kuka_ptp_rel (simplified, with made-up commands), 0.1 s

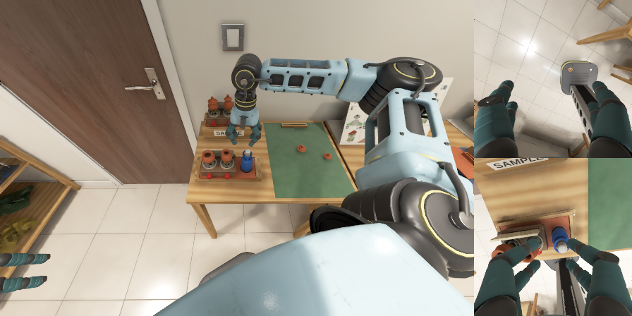R joints 104 59 -102 110 -83 87 -4, 450 -238 195, 0 1 -100, -59 -81 -1, 40, tips 18 -28 131, 19 29 131, -19 28 131, -19 -28 131. L joints 144 99 -120 139 -76 111 -45, 292 331 258, 0 0 -100, 0 -100 0, 112, tips 19 66 131, 19 -66 131, -19 -66 131, -19 66 131. Torso joints 703. Base. Head -28 53. Camera 118 -34 593, 53 -29 -80, -47 -88 0

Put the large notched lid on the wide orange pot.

R: PTP_REL {A1 0.29, A2 3.44, A3 -1.52, A4 -0.02, A5 -1.05, A6 -0.64, A7 -0.56}
L: PTP_REL {A1 -0.04, A2 -0.01, A3 -0.04, A4 0.01, A5 -0.05, A6 -0.05, A7 0.00}
